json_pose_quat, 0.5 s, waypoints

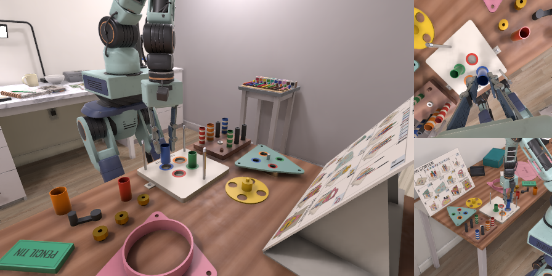R 421 -123 869, -1 -1 -100, -38 -92 1, 28. Base. Camera 895 -495 1153, -59 70 -40, 76 65 2
{"arm": {"position": [0.421, -0.123, 0.869], "rotation": [0.004, 0.981, -0.194, -0.005], "gripper": 0.028}, "base": [0.000, 0.000, 0.000]}

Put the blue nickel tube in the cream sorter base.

{"arm": {"position": [0.421, -0.123, 0.860], "rotation": [0.002, 0.981, -0.194, -0.002], "gripper": 0.026}}
